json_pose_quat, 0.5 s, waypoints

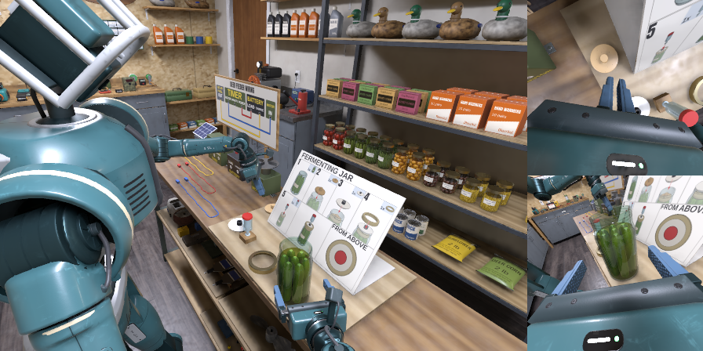R 449 -117 126, 11 98 -17, 99 -11 0, 110. L 494 379 116, 34 -12 -93, -35 -94 -1, 8. Camera 214 -573 663, 26 86 -44, 96 -29 1
{"right": {"position": [0.449, -0.117, 0.126], "rotation": [0.429, -0.571, -0.509, -0.482], "gripper": 0.110}, "left": {"position": [0.494, 0.379, 0.116], "rotation": [0.029, 0.968, -0.173, 0.179], "gripper": 0.008}}

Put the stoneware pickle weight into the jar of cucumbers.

{"right": {"position": [0.449, -0.118, 0.126]}, "left": {"position": [0.533, 0.392, 0.071], "rotation": [0.014, 0.978, -0.103, 0.181], "gripper": 0.042}}
